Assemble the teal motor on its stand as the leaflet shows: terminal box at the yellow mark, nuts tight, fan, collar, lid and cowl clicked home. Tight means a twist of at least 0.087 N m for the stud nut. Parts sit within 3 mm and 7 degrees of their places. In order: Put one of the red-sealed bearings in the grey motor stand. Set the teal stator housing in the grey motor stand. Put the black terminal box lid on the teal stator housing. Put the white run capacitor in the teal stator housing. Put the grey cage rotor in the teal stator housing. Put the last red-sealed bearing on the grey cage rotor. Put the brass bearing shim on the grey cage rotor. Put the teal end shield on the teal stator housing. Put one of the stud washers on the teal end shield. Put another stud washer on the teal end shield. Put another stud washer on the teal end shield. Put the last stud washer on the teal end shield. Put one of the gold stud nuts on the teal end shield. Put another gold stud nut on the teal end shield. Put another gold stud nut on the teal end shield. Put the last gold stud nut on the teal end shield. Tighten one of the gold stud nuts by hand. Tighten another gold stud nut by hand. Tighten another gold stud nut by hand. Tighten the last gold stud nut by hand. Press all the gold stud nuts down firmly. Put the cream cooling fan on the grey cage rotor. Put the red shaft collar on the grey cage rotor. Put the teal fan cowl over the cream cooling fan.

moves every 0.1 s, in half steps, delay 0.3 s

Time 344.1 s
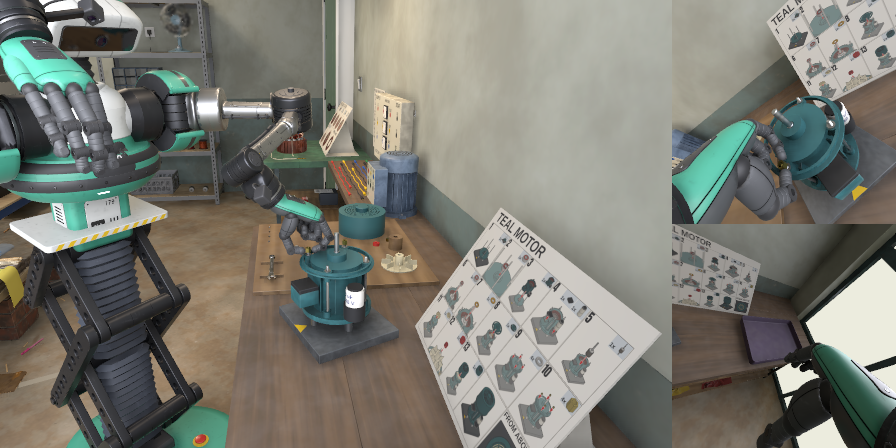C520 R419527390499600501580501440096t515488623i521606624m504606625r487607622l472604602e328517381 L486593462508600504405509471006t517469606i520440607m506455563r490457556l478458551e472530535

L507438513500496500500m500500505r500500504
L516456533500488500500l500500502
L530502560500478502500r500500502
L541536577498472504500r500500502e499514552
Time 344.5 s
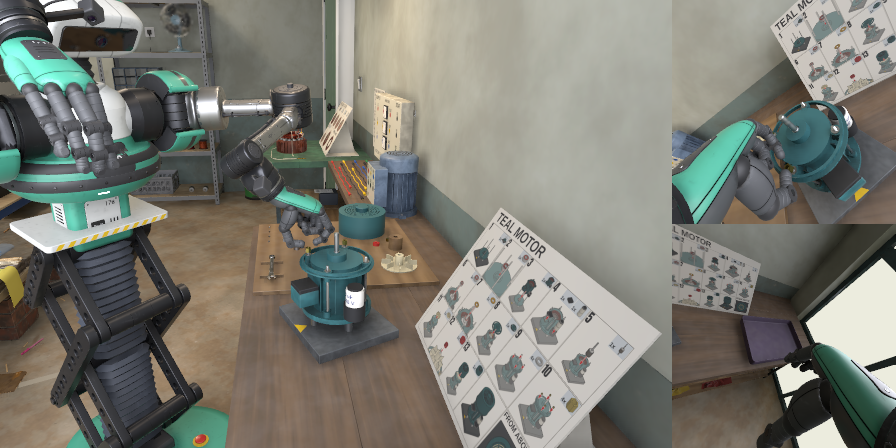C520 R419527390499600501580501440096t515488623i521606624m504606625r487607622l472604602e328518381 L486587463508600504405509470006t517468606i518438607m506457570r490460562l478460556e472527536

L543548581498470504500r500500502l500500502e497516552
L541550579498470502500e497518552
L539554579498470502500e495522548
L539550577498470502500l501500501
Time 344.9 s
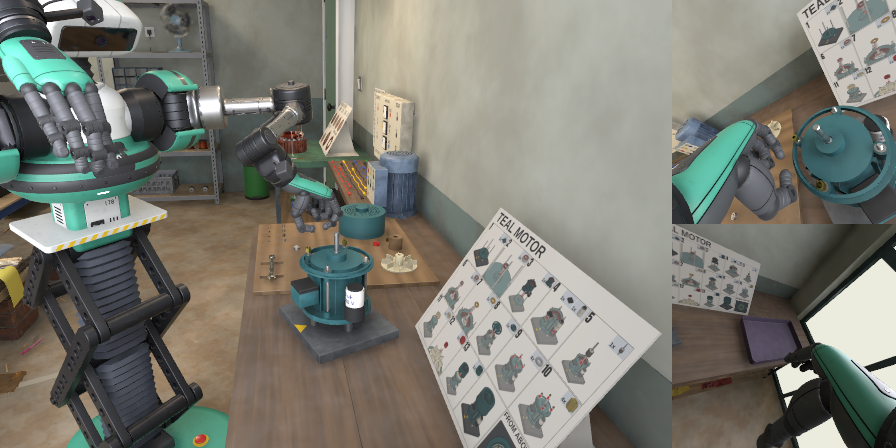C520 R419527390499600501580501440096t515488623i521606624m504606625r487607622l472604602e328517381 L491586474506600504410507457007t517468606i518438607m506457574r490460565l478460557e472527545

L541548577498470502500
L539552579500472502500l501501501
L541550577498472500500
L541550577498472500500e488512533
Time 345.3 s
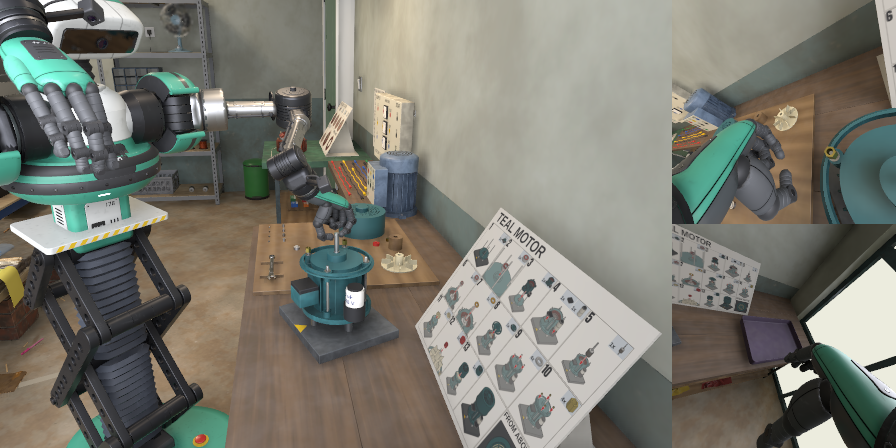C520 R419527390499600500580501440096t515488623i521606624m504606625r487607622l472604602e328518381 L500597491503600503422504438007t517468606i518438607m506457574r490460566l478460559e471531557

L539552577498470502500e488510529
L539550577498472502500e490510523
L537550575498472500500e493510518
L534540562498476500500
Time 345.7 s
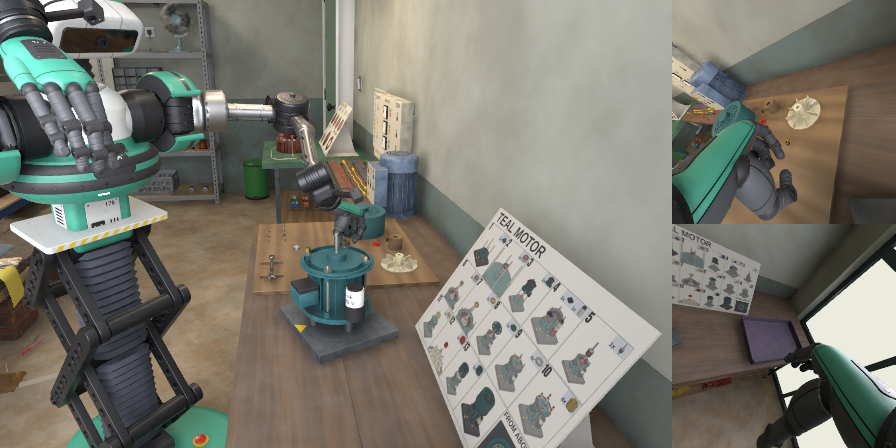C520 R419527390499600501580501440096t515488623i521606624m504606625r487607622l472604602e328518381 L509608509501600502437503422007t517468606i518438607m506457574r490460566l479461560e468535565

L525530548498482500500
L514518529498490500500
L505506512
hold
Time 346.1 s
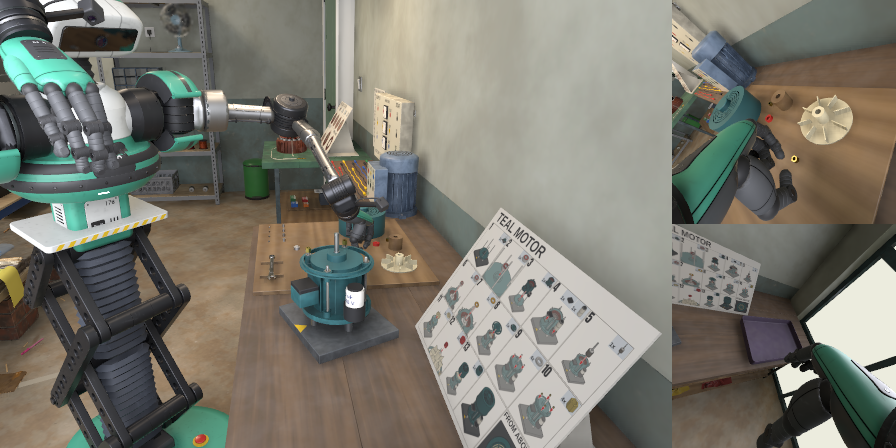C520 R419527390499600500580501440096t515488623i521606624m504606625r487607622l472604602e328518381 L517619524500600501455500411007t517468606i518438607m506457574r490460566l479461560e467537569

hold
hold
L500514500t500503500i499497500
L498526500502500498500
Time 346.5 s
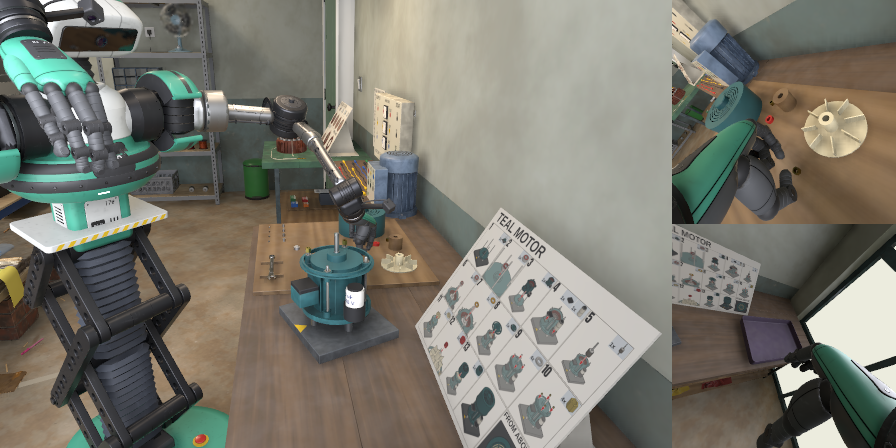C520 R419527390499600501580501440096t515488623i521606624m504606625r487607622l472604602e328518381 L519621528500600500459500409007t517468606i518438607m506457574r490460566l479461560e466538570

L498534500i500498500m500500501
L500534498500500500500
L500526500
L498518500
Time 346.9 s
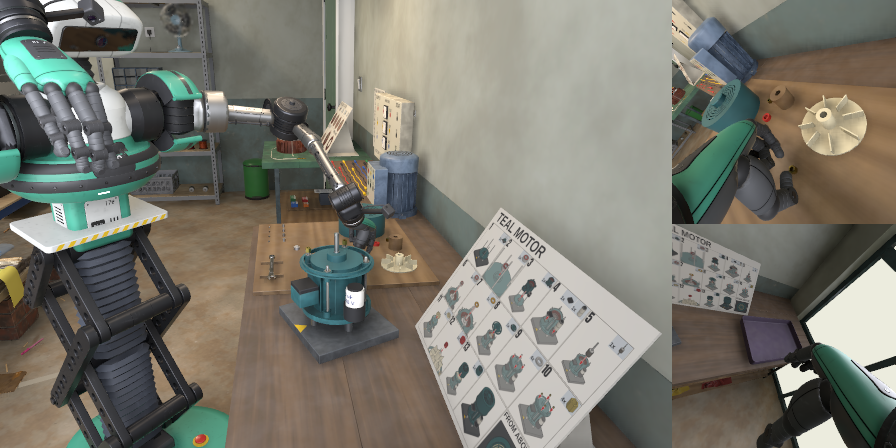C520 R419527390499600500580501440096t515488623i521606624m504606625r487607622l472604602e328518381 L519625528501600501459501409010t517471606i517435607m506457574r490460566l479461560e466539569

hold
hold
hold
Lt501498501i500502501
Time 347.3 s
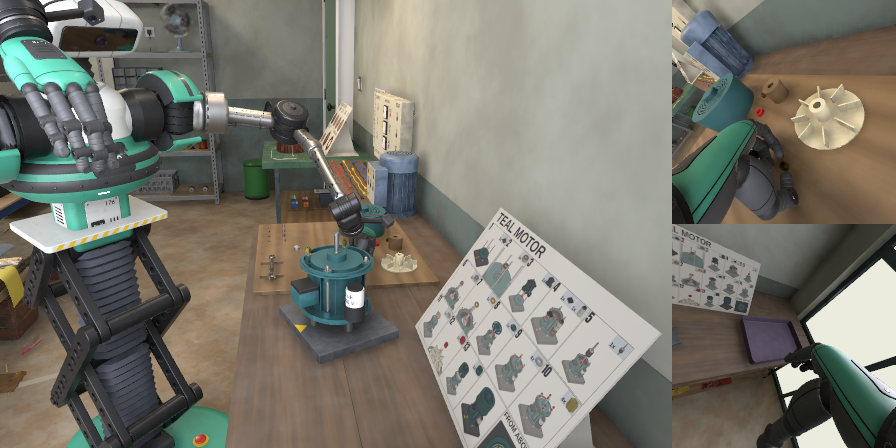C520 R419527390499600500580501440096t515488623i521606624m504606625r487607622l472604602e328518381 L519630528500600501459501409011t517471606i518435607m506457574r490460566l479461560e467542567

Lt500495501i500504501
hold
Li500504501
Li500505501
Lt500499500
L500502500t501498500i501505500
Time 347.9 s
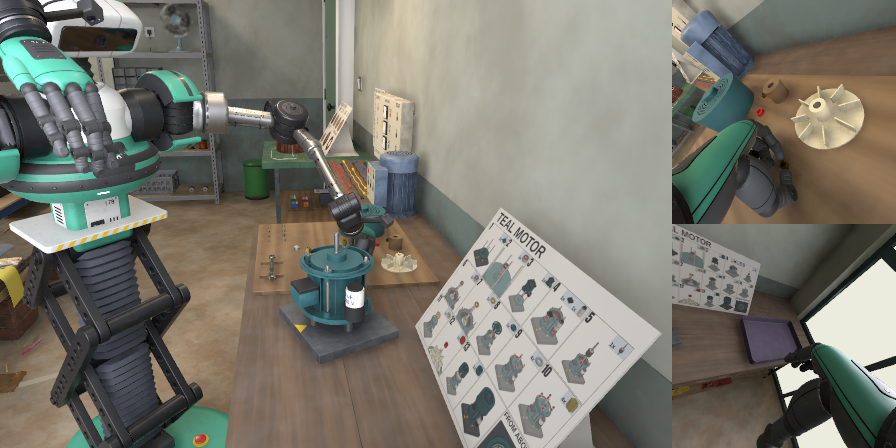C520 R419527390499600501580501440096t515488623i521606624m504606625r487607622l472604602e328518381 L519630528501600500459501409005t517467607i518438608m506457574r490460566l479461560e467542567

Lt501497500i501505500
Lt500499500i500503500
Lt500500499i500501499m500500499l500500499
Lt500497497i500503497m500500497r500500497l500500498
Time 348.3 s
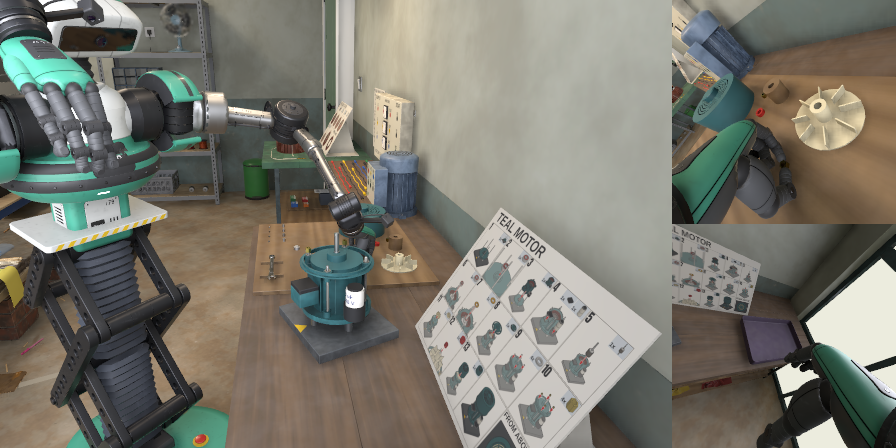C520 R419527390499600500580501440096t515488623i521606624m504606625r487607622l472604602e328518381 L519630528501600501459501409001t517466607i519443608m506457574r490460566l479461560e467542567

Lt501495497i501505497l501500497
L500502500t501495497m500500497r500500497
Lt501495498i501505498m500500497r500500497l501499497
Lm500500497r500500497
